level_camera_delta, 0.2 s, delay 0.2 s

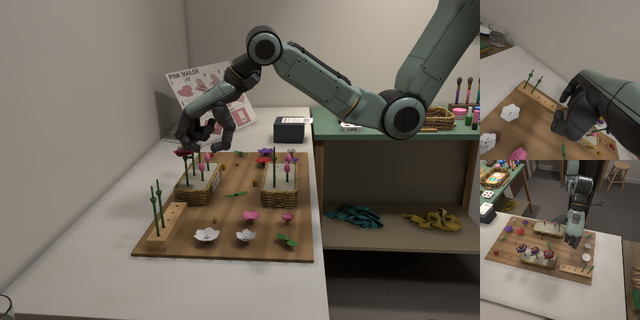R -88 297 888, -4 100 1, -99 -4 14, 10, tips 22 35 129, 23 76 131, 8 52 90, -13 48 80. Base. Camera 1261, -1 34 94, 100 4 0

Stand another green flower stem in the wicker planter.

R417508449500504501500t500500500i500499500m500500500r500500500 B500500500
